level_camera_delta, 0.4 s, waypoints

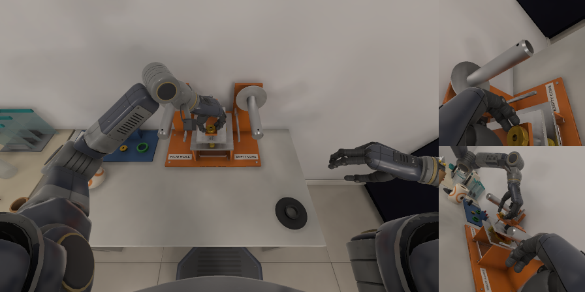R 338 408 208, -41 88 24, -77 -47 44, 49, tips 15 15 125, 24 79 126, 6 79 125, -10 40 66, -21 39 59. L -30 420 379, -6 99 13, -92 -1 -40, 33, tips 15 -23 124, 23 -71 125, 6 -71 125, -10 -40 66, -21 -39 60. Base. Head 0 54. Camera 671, 0 81 58, 100 0 0

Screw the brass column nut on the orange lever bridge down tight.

R500500500500500500501t500499500i500500500m500500501r500500500l500500500 L501500500501421500501t500500500m500501500r500500500l500500500 B500500500
